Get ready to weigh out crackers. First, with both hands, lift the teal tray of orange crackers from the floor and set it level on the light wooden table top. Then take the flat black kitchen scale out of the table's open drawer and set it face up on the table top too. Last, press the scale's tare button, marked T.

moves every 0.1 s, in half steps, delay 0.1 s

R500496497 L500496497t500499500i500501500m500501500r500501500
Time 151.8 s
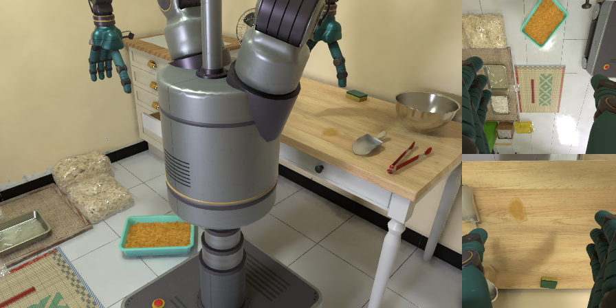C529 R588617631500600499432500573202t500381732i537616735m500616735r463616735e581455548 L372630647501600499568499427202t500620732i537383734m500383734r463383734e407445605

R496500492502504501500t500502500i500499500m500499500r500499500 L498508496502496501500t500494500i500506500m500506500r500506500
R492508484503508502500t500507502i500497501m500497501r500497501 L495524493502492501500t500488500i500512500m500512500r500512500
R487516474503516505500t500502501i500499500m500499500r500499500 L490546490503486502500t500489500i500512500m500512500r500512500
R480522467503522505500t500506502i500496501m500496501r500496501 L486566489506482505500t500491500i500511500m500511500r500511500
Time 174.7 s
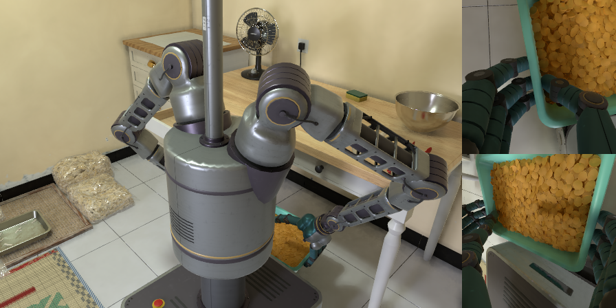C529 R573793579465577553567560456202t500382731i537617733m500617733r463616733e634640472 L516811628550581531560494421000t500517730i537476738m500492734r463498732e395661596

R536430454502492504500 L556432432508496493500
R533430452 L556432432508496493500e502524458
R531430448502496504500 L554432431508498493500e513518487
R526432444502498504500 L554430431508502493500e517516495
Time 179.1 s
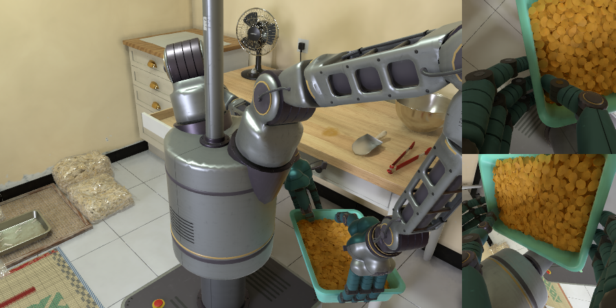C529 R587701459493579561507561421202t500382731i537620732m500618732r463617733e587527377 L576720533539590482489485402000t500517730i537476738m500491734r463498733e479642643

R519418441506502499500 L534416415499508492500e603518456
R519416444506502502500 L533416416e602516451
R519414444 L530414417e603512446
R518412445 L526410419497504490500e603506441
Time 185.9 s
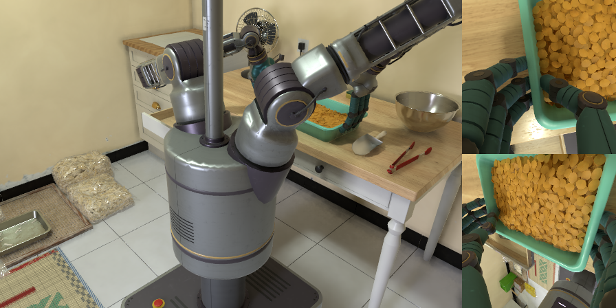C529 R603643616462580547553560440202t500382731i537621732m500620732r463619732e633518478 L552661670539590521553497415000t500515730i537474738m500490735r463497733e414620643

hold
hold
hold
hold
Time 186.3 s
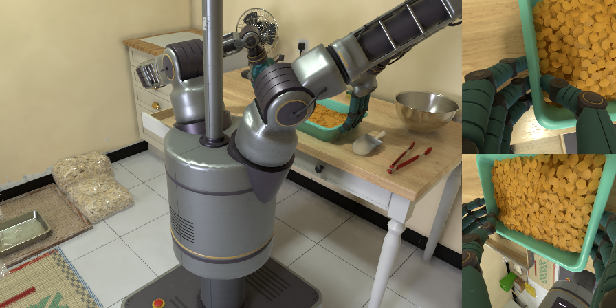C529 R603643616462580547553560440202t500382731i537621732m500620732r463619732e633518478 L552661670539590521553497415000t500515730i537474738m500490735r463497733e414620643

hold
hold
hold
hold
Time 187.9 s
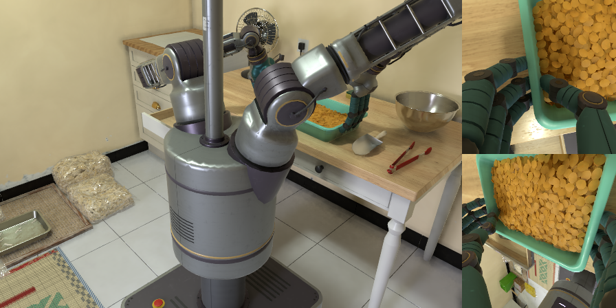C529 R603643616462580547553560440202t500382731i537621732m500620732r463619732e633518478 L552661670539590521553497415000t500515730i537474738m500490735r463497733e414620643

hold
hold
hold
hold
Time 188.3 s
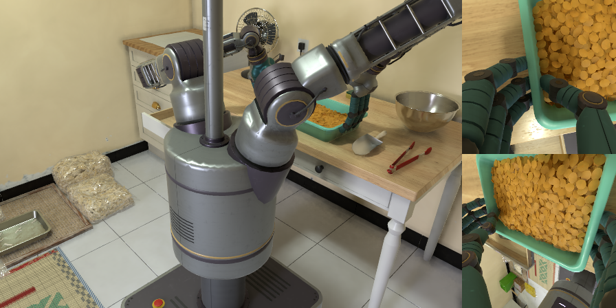C529 R603643616462580547553560440202t500382731i537621732m500620732r463619732e633518478 L552661670539590521553497415000t500515730i537474738m500490735r463497733e414620643

hold
hold
hold
hold
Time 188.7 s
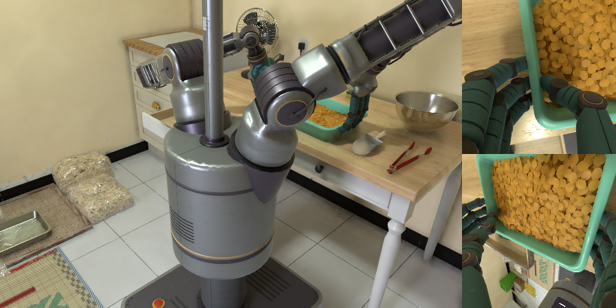C529 R603643616462580547553560440202t500382731i537621732m500620732r463619732e633518478 L552661670539590521553497415000t500515730i537474738m500490735r463497733e414620643

hold
hold
hold
hold
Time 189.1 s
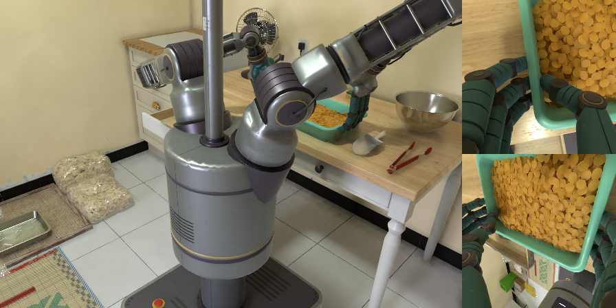C529 R603643616462580547553560440202t500382731i537621732m500620732r463619732e633518478 L552661670539590521553497415000t500515730i537474738m500490735r463497733e414620643

hold
hold
hold
hold
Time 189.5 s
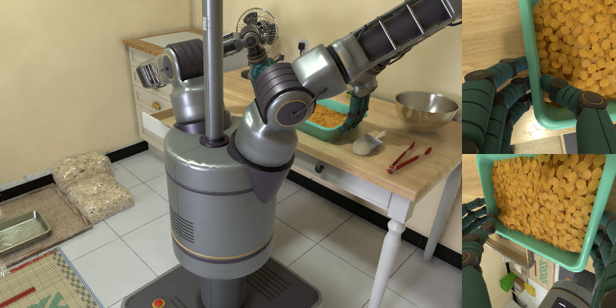C529 R603643616462580547553560440202t500382731i537621732m500620732r463619732e633518478 L552661670539590521553497415000t500515730i537474738m500490735r463497733e414620643

hold
hold
hold
hold
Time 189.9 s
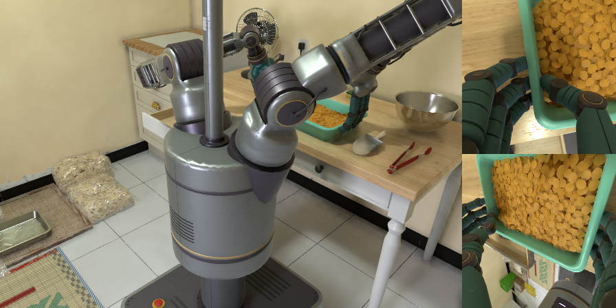C529 R603643616462580547553560440202t500382731i537621732m500620732r463619732e633518478 L552661670539590521553497415000t500515730i537474738m500490735r463497733e414620643

hold
hold
hold
hold
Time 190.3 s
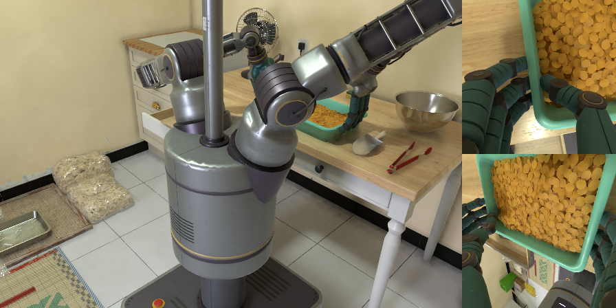C529 R603643616462580547553560440202t500382731i537621732m500620732r463619732e633518478 L552661670539590521553497415000t500515730i537474738m500490735r463497733e414620643

hold
hold
hold
hold
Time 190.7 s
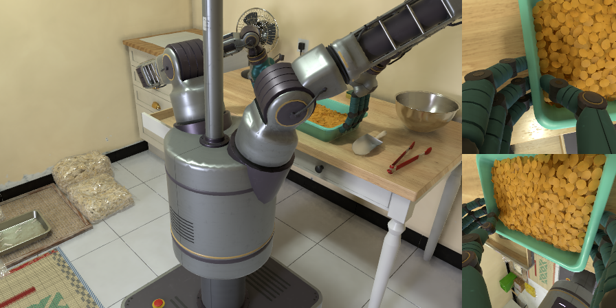C529 R603643616462580547553560440202t500382731i537621732m500620732r463619732e633518478 L552661670539590521553497415000t500515730i537474738m500490735r463497733e414620643

hold
hold
hold
hold
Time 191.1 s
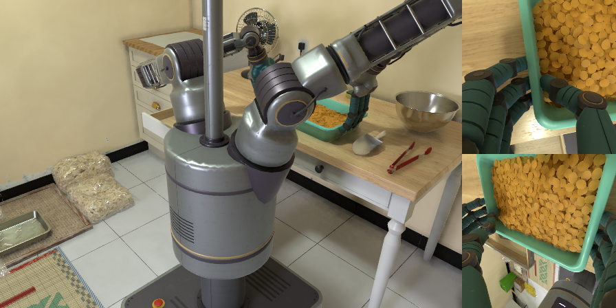C529 R603643616462580547553560440202t500382731i537621732m500620732r463619732e633518478 L552661670539590521553497415000t500515730i537474738m500490735r463497733e414620643

hold
hold
hold
hold
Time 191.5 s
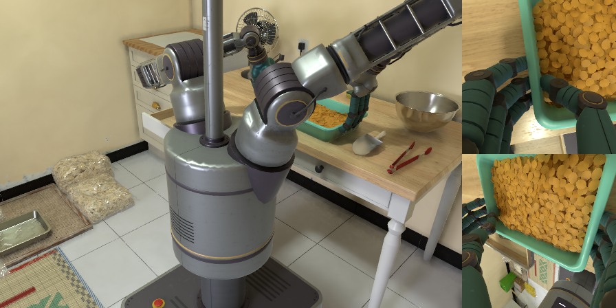C529 R603643616462580547553560440202t500382731i537621732m500620732r463619732e633518478 L552661670539590521553497415000t500515730i537474738m500490735r463497733e414620643

hold
hold
hold
hold
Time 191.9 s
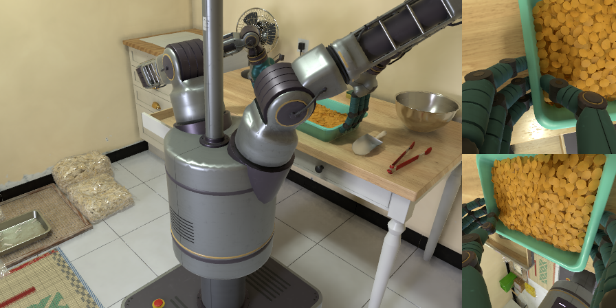C529 R603643616462580547553560440202t500382731i537621732m500620732r463619732e633518478 L552661670539590521553497415000t500515730i537474738m500490735r463497733e414620643

R498496499i500490504m500491503r500492503 L505500491i500520492r500510496
R505498491i500496502m500496502r500496502 L502502497503500500500t500493496i500512495m500507497r500500499
R510498485i500501500m500501500r500501500 L502500501t500518501i500491498m500484500r500472503
R515498481t500499500i500504499m500504499r500504499 L499500504t500535503i500465498m500461501r500449504
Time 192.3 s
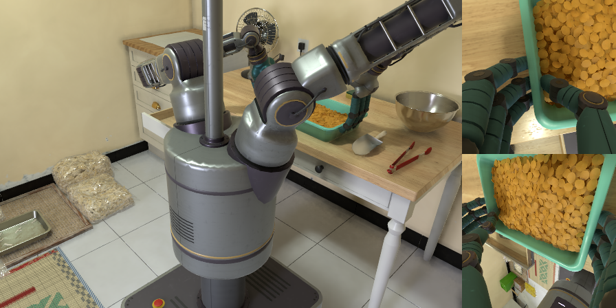C529 R603643615461579547553561441202t500382731i537618733m500617733r463616733e633518477 L552661671538590521553497415000t500517729i537475738m500490734r463496733e414619643

R517498478t500498500m500505499r500506499 L495498506t500545503i500469498m500452501r500447501
R516496480i500500501m500501501r500502501 L493494502i500478498
R510482487i500497502m500498502r500498502 L494480501t500526499i500488498m500480499r500484498
R504466495i500496502m500496502r500496502 L494464501t500518499e503486505
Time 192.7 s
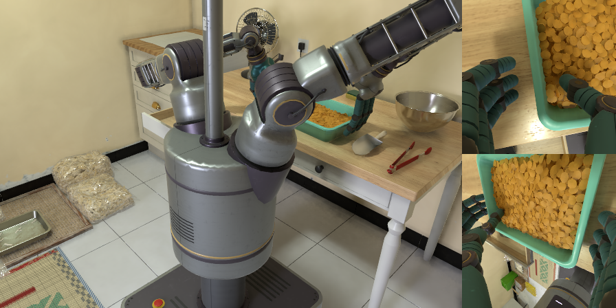C529 R606642611460578548552563442202t500380731i537621733m500621732r463621733e635520472 L551661672539589522553498415087t500558732i537443735m500443735r463441735e413619642

R498444499i500497501r500497501 L483444499t500507500e504474508
R497430498m500498501 L468434498498498503500t500499500e493464509
R497420488i500499500r500499500 L442446500493494505500e473466499
R497418475i500499500r500499500 L419468503492492507500e457476484
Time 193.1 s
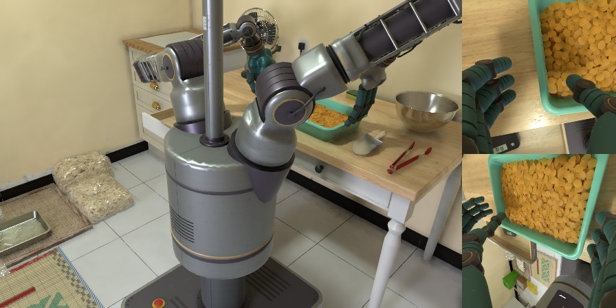C529 R606630611461578549552563442202t500380731i537618734m500618734r463618734e631514469 L546650672538590522554498416102t500568732i537437734m500438735r463437735e411614643

R499428456m500499500 L406498503492492507500t500498500e442494467
R503438441 L406518500491494508500e437504461
R506448431 L407530498491492508500e445508460
R507456429 L407532498490492510500e445504460
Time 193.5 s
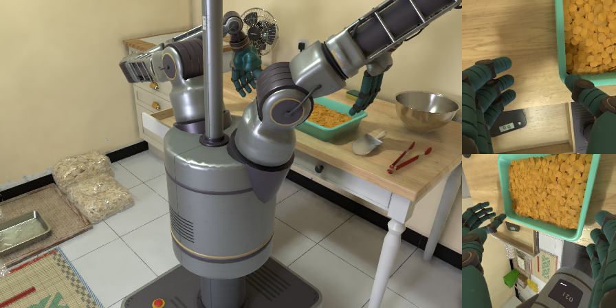C529 R607616602462578549552562441202t500380731i537617735m500616734r463617734e624504459 L527651673533592519558495419100t500566732i537437734m500438735r463437735e399612637

R504464437 L404532499490490513500e453500463
R501470450 L406532500489490514500e461494469
R499476466 L408524501488488519500e471480482
R497484478 L406518503484486523500e479468494
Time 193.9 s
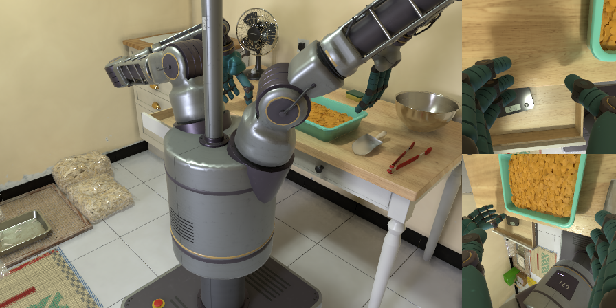C529 R607609590462578549552562442202t500380731i537617735m500617734r463617734e617498447 L507658673526596514564494424100t500566732i537437734m500438735r463437735e387613627

L406510503484484523500e484462498
R501496496 L405504501486482522500e481456495
L402500502488482521500e465412490
L404502499490484520500e460380486
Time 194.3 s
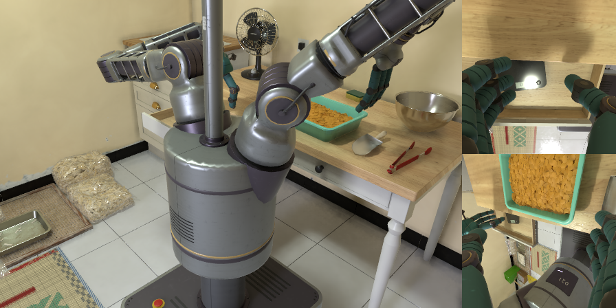C529 R607608589460578549552563442202t500380731i537617734m500617734r463617734e615497446 L486661673511599505574495433100t500566732i537437734m500438735r463437735e381607623

L419512500492486517500e467408484
L440524499496488512500e483466486
L467530497497494508500e497506495
L485524496499498504500
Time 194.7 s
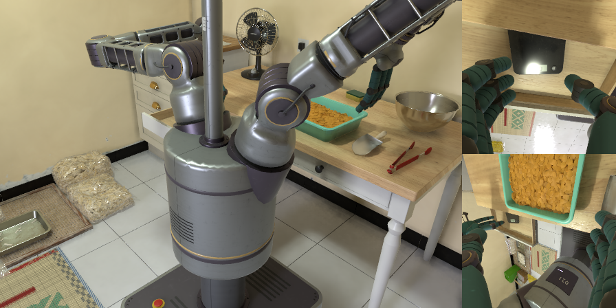C529 R607607588460578549552563442202t500380731i537617734m500617734r463617734e615498446 L471666673501600500580499440100t500566732i537437734m500437735r463437735e373590619

L497514495
hold
hold
hold
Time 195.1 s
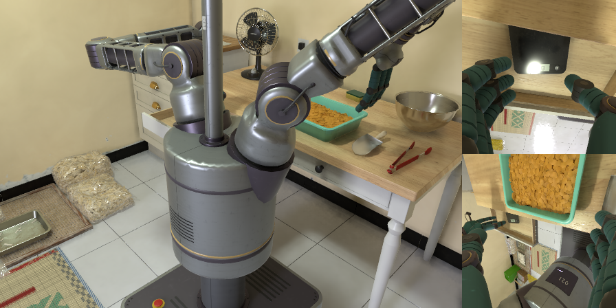C529 R607607589460578548552563442202t500380731i537617734m500617734r463617734e616498446 L470669673500600500580500440100t500566732i537437734m500437735r463437735e373592619

hold
hold
R499498494 L500496497
R501496493
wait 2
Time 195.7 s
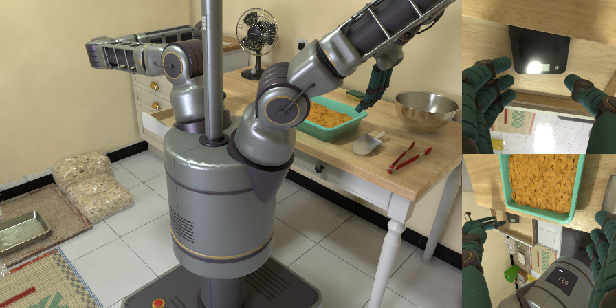C529 R607607588460578549552563442202t500380731i537617734m500617734r463617734e615497445 L470669673500600500580500440100t500566732i537437734m500437735r463437735e373592619

R500498497
hold
L505508504t500505500i500495500m500494500r500494500
L513530516t500511500i500489500m500488500r500489500
L518558519500498500500t500516500i500484500m500484500r500484500e525538520
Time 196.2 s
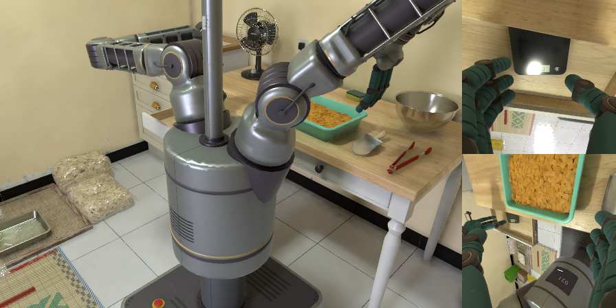C529 R607607588460578549552563442202t500380731i537617734m500617734r463617734e615497445 L471670674500600500580500440105t500568732i537434734m500434735r463434735e373592619

L516580515t500518500i500482500m500483500r500483500e521552512
L509586507t500519500i500482500m500483500r500482500e510550500
L502580501t500517500i500483500m500482500r500482500e505544494
L501566498t500517500i500483500m500482499r500482499e503542490
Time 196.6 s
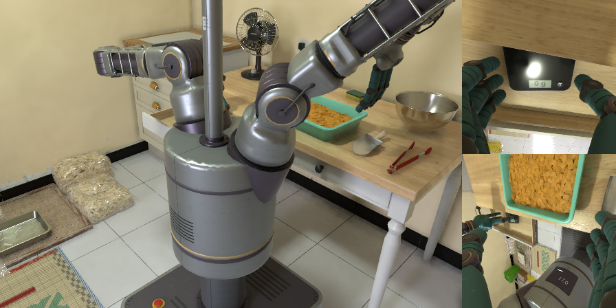C529 R607608588460578548552563442202t500380731i537617734m500617734r463617734e615497445 L473688677499600499581500441148t500589732i537412735m500413735r463412735e377601622

L501554496t500516500i500485500m500484499r500485499e503536490
L500540497t500516500i500487500m500486500r500487500e502528491
L500528497i500491500m500491500r500491500
L500512497t500507500i500495500r500495500
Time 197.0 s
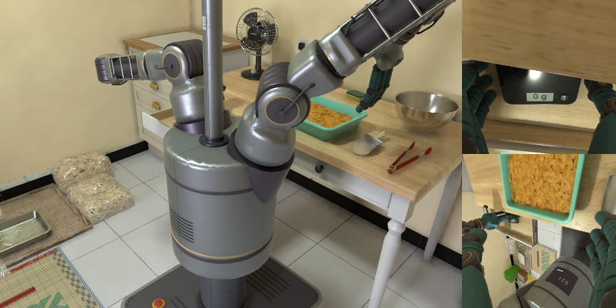C529 R607608588460578549552563442202t500380731i537617734m500617734r463617734e615497445 L473699677500600499581500441189t500608732i537392735m500391735r463392734e378608620

L500502497
hold
hold
hold
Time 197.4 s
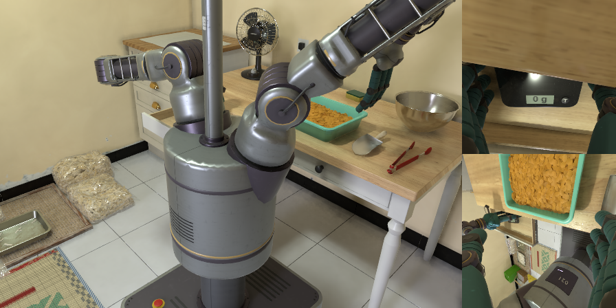C529 R607607588460578549552563442202t500380731i537617734m500617734r463617734e615497445 L473701677500600500581500441195t500613732i537389735m500390735r463389734e378609620

Lt500494500i500505500m500505500r500506500
hold
Li500504500m500504500r500505500
Li500504500m500504500r500505500
Lt500499500i500504500m500504500r500505500
Lt500498500i500504500m500504500r500505500
